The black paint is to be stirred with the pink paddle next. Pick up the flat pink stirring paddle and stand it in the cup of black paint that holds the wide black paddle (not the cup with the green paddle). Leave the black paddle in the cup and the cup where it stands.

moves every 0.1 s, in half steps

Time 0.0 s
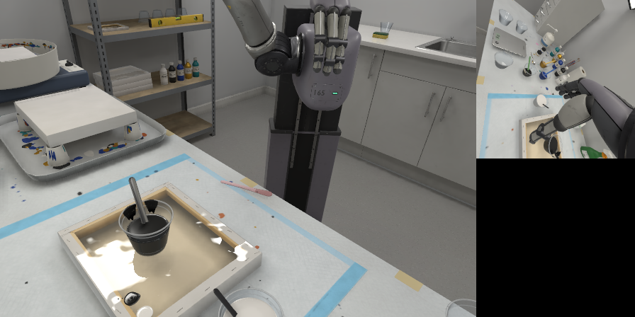C531 R536532373500600500498500400080t513490603i518589604m503590605r489590602e495506458

R502498502
Rm500499500
Ri498500500m500484499r500491501
Ri496500500m500463488r500464495
Ri496500500m501452468r502446473
Ri497500500m502463463r502456456
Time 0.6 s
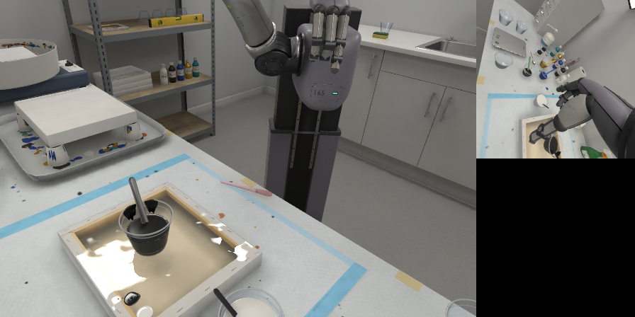C531 R536532373500600500498500400065t513490603i514589604m504545585r490544589e495506458

Rm502483472r502479460
hold
Rm500499494
Rt500501500m500500496r500500497
R496506511500490500500t500508501i500492501
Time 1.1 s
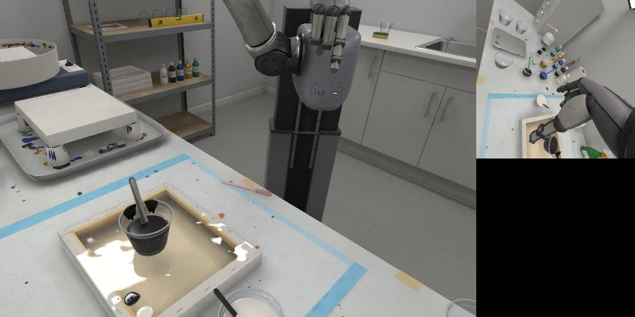C531 R536532373500600500498500400059t513490603i513589604m505536563r491534556e495506458

R486518530500476500500t500511498i500489497
R470532551500456500500t500514492i500486491
R459544566500440500500t500513487i500488487
R453554576500428500500t500510489i500490490
R452560580500422500500t500510493i500490495
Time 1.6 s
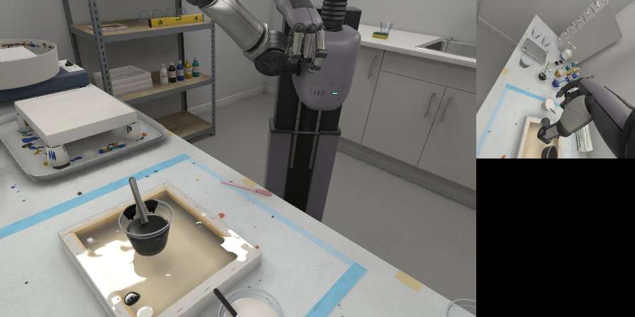C531 R529539384500600500531500405031t513509593i513569593m505537563r491534556e480515465

R454564580500418500500t501510497i501490498
R455566575500418500500t501507499i501494500
R456568571500416500500i501495500
R459570568500416500500t500505500
R463570563500416500500t500501499i501495498m500500499r500500499
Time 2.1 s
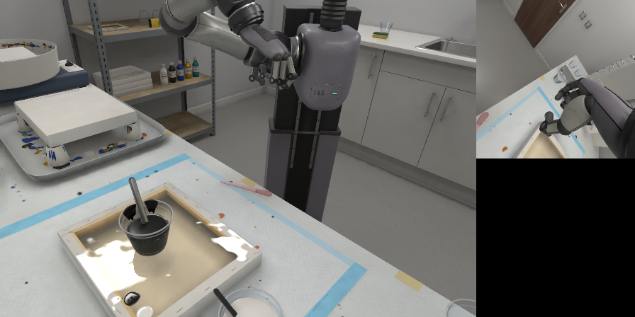C531 R518555401501600499584499445015t514520591i514558592m505537563r491534556e465535473

R464572561500416502500t500499500i500498500m500500499r501500500
R467574556500418502500t501502500m499500500
R468574552500418502500t500502500i500497500m499500500
R471576547500416500500t501511497i502490496m500500498r500500498
R474578542500416500500t500502499i500497499m501500500r499500500
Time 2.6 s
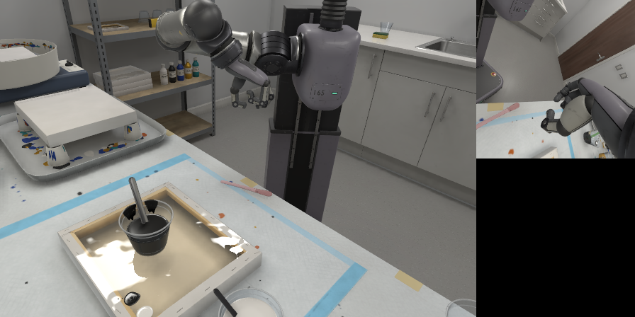C531 R511572413500600500600500504006t515525589i516551590m505536561r492534555e461545476

R478580540500416500500t500500501i499503501
R479582535500416500500
R482582532500416500500t500498501m500500501e505510474
R484584528500416500500
R487586523500418500500
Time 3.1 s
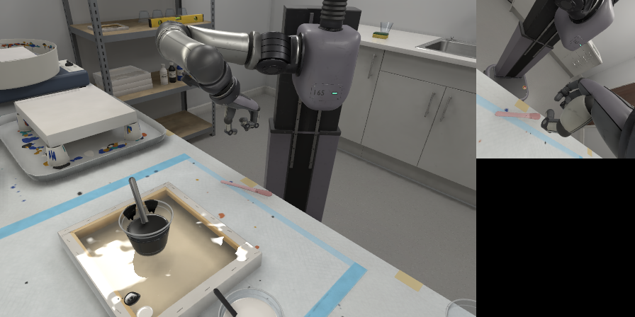C531 R506590420501600500578499562011t514523591i514556592m506536562r491534555e462547472

R490586519500418502500
R493584516500424502500
R497582513500430500500
R498576509500450500500
R499570504498472500500
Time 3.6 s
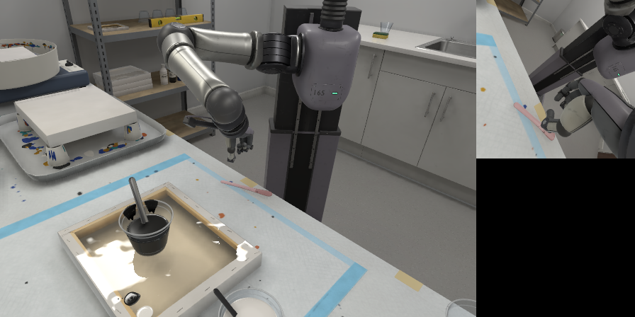C531 R504606423501600501540499591011t514522591i514556592m506536562r491534555e465547463

R499550504
R500528502
hold
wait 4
R502498502
R504496501
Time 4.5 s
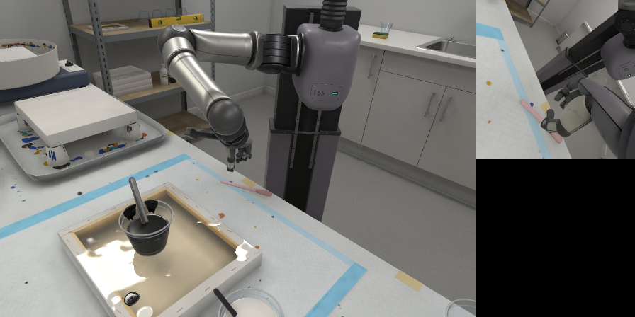C531 R504613423500600500536500593011t514522591i514556592m506536562r491534555e465548462

hold
hold
hold
R488518501
R478540501
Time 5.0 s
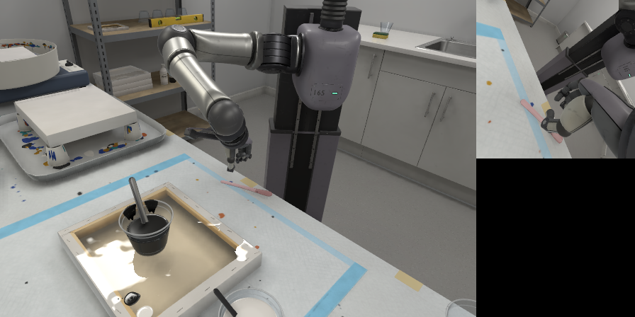C531 R503614423500600500536500593011t514522591i514556592m506536562r491534555e465548462

R476562501
R484572501
R494566501
R500550500500500500500
R502528502
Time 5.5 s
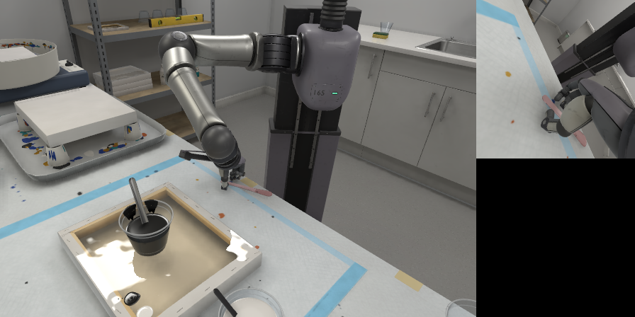C531 R500628423500600500536500593011t514523590i514556592m506536562r491534555e466551459

hold
hold
hold
Ri501496501
hold
Ri501495501
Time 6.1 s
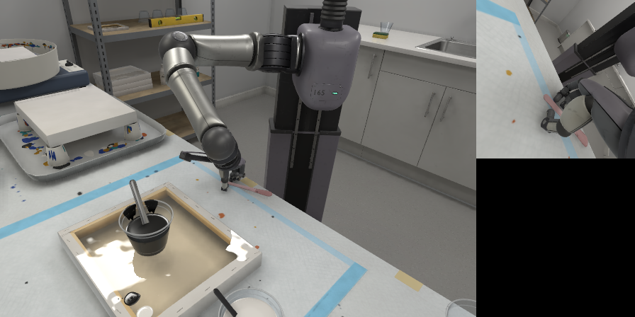C531 R501628423500600500536500593009t515523590i515553591m506536562r491534555e466552459

Ri500495501
Ri500495500
Ri500495500
Ri501495500
Ri501496500
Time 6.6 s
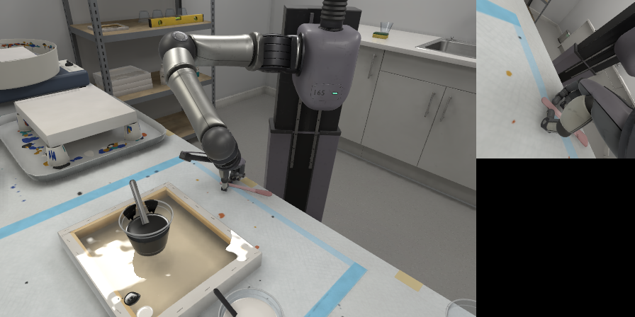C531 R501628423500600500536500593006t515523590i516546591m506536562r491534555e466552459

Ri501496500
Ri500496500
Ri500496500
Rt500502500i500499499
Rt500505499i501497498m500500498r500500498
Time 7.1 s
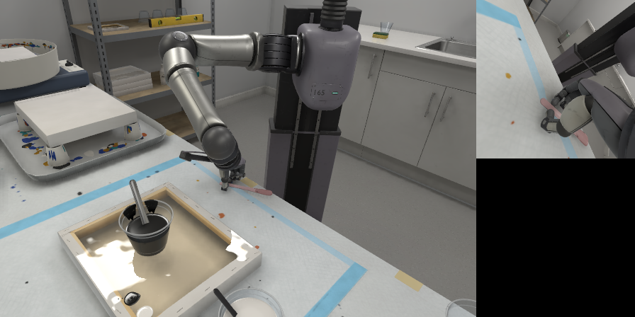C531 R501628423500600500536500593005t515523590i516544592m506536562r491534555e466552459

Ri501496498m500500497
Rr500500497
Rt500502500m500500497
Rt500502500i500496498m500500497r500500498
Rt500503500r500500498
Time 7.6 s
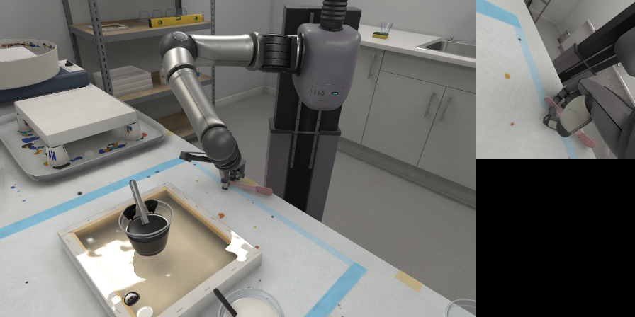C531 R501628423500600500536500593000t515528589i516541590m506537558r491534552e466552459

Rm500500497r500500498
Ri501496499r500500498
R500498500m500500498r500501498
R500490500t500503500m500501498
R500480500t500504500i500496498
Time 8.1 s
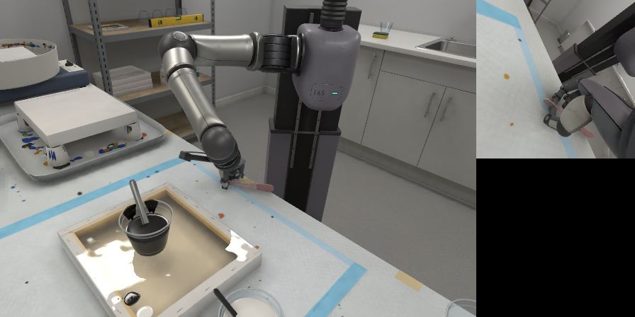C531 R500628423500600500536500593000t515529589i518539591m506537554r491535549e466552459

R502470500i500496498r500501499
R504460499t501504499e493496516
R502450502i500496497e493496516
R502454502e493496516
hold
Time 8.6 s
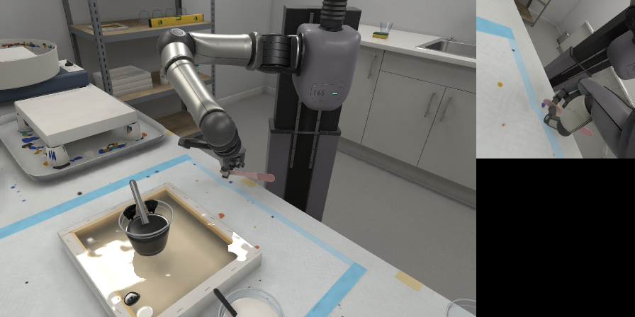C531 R500619423500600500536500593000t515529590i517539591m506538554r491536548e465550462

R502488502
R502496500
hold
hold
R500472498488494511500
R498444492476490520500
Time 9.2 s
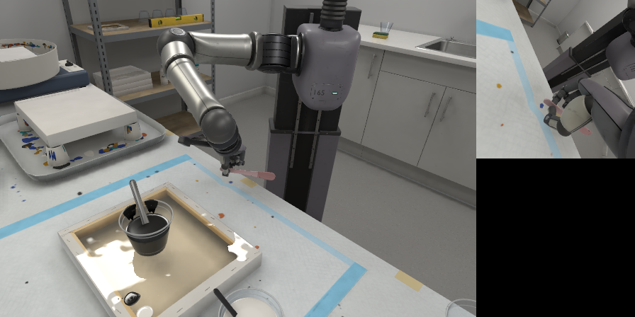C531 R500618423500600500536500593000t515529590i517539591m506538554r491536548e464550463

R494412481462482531500
R487398468455476536500
R476394448449468540500
R469394431450462542500
R461400416450458542500
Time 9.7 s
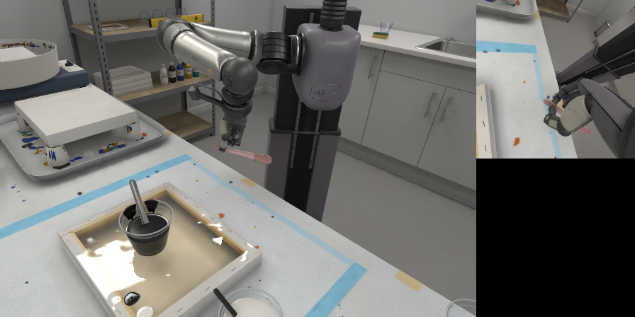C531 R496597414478591464512539591000t515529590i517539591m506538554r491536548e464543467

R459406406452456543500
R455416397454454543500e510480490
R454424391458450542500
R453432387462446543500
R455438385465444544500
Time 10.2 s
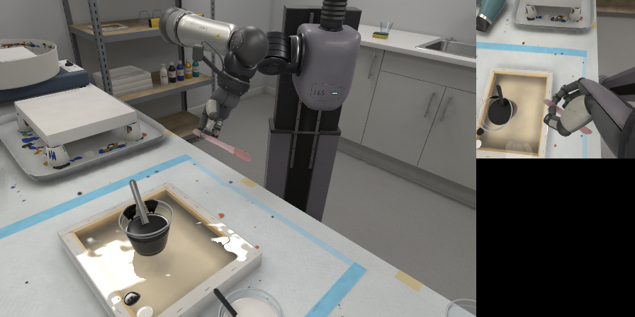C531 R487579393473567431471563573000t515529590i517539591m506538554r491536548e466538465

R457446385469444546500
R459454388473444545500
R465466403481448543500
R474478418486452540500e507486496
R482486428488454537500e527442500
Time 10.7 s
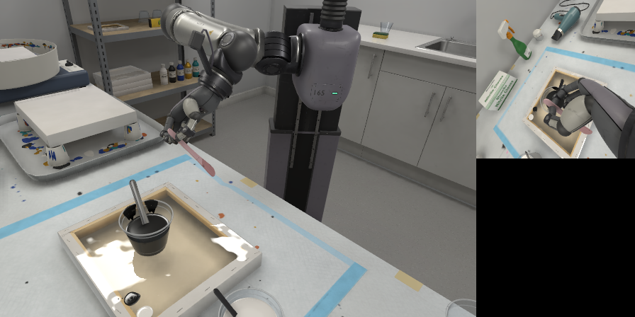C531 R478568369487545411428557539000t515529590i517539591m506538554r491536548e468536463

R483490430490452541500e553400499
R477490433493450544500e570388493
R473494440498452546500e570410483
R475502448501456543500e560442475
R479508458504464536500e543470472
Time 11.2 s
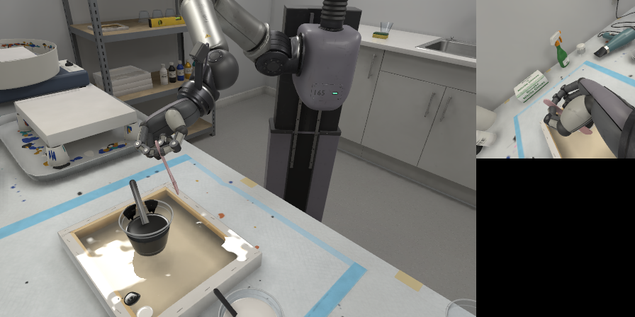C531 R474566354507539408405532506000t515529590i517539591m506538554r491536548e481517460

R485510468504474530500e529488475
R492506481504486518500
hold
R502500500500498502500
hold
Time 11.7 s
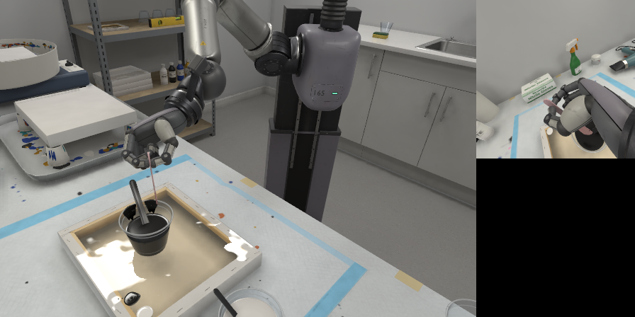C531 R472567348514543411402516492000t515529590i517539591m506538554r491536548e485516457

hold
R501518504e503502493
R501540504e507506484
R501566504e510512471
R500578502e515516464
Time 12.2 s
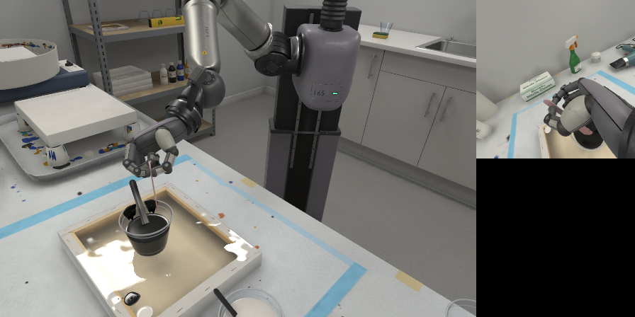C531 R471573348514542411402516492000t515529590i517539591m506538554r491536548e485517455

R500582502e512522461
R502578502
R502562502
R503546503
R503524503
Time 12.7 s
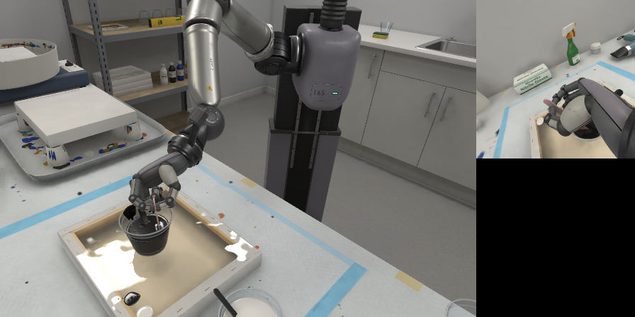C531 R471589348514543411402516492000t515529590i517539591m506538554r491536548e486522448

hold
R502500502
hold
hold
hold
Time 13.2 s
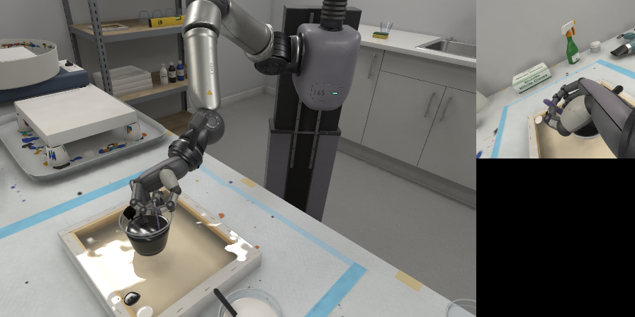C531 R471590349514542411402516492000t515529590i517539591m506538554r491536548e486523447

R502500502t501503499i500497499
R503500503t500501500i500499500
R501498512t500499500i500501500
R497490525t500497500i500502500
R495476544t500496500i500503500
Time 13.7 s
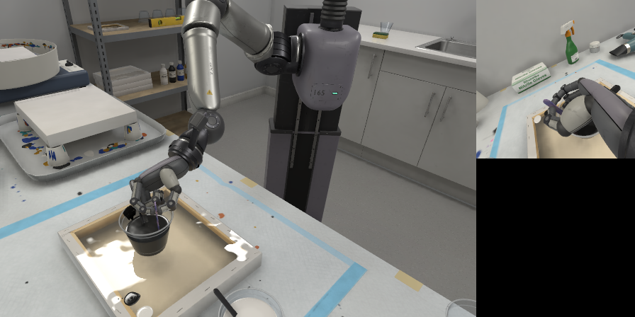C531 R471591350514543411402516492000t514528590i517540591m506538554r491536548e485522449

R494460557t500495501i500505501e478470558
R492442567t499489501i498517500m500499504r500499503e480458576
R490428570t499482503i498521500m500500505r500499505
R493424563t499486503i497522500m500500505r500498505e515438570
R494432550t499492500i497513500m500500505r500499504e530440555
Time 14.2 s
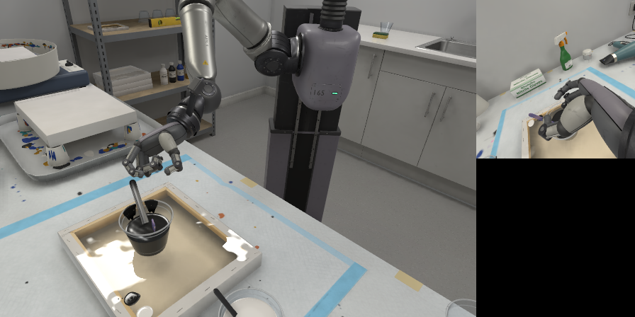C531 R469578363514542411402516492026t513511593i515562592m506537558r491534552e483513464

R499454531t499499498
Rr500500502
hold
hold
Rm500500501
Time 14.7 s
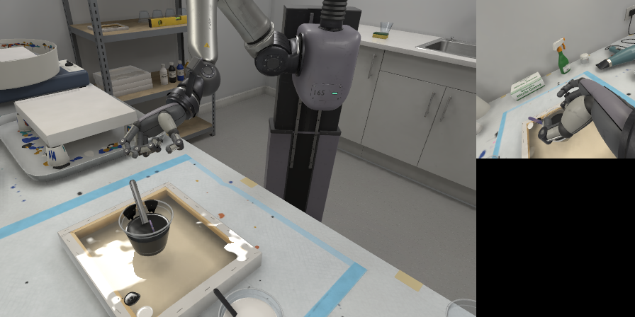C531 R468573367514542411402516492030t512510591i513568592m506537562r491534555e486508468

hold
hold
R502498500
hold
hold
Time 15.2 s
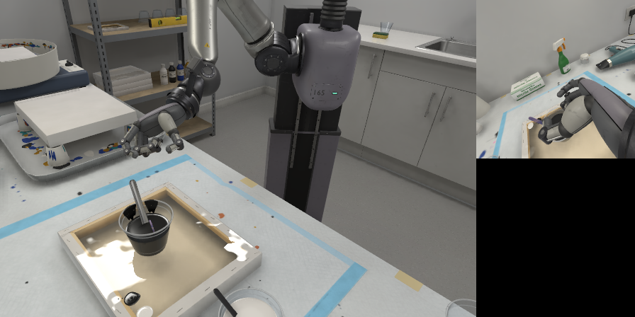C531 R468573367514542411402516492030t512510591i513568592m506537563r491534555e486508468

hold
hold
hold
hold
hold
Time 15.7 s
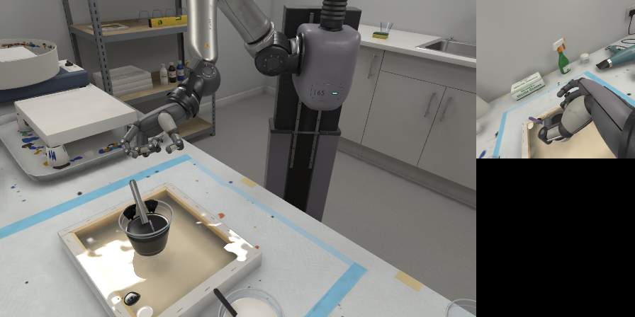C531 R468573367514542411402516492030t512510591i513568592m506537563r491534555e486508468

hold
hold
hold
hold
hold
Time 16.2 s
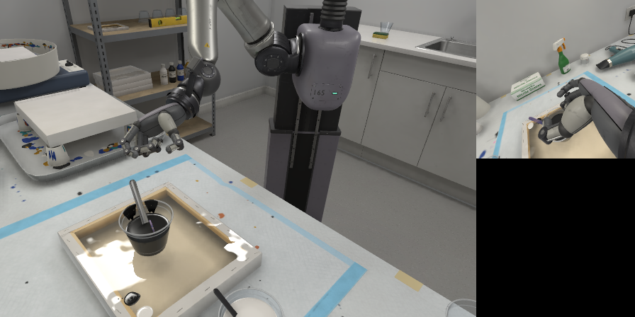C531 R468573367514542411402516492030t512510591i513568592m506537563r491534555e486508468

done
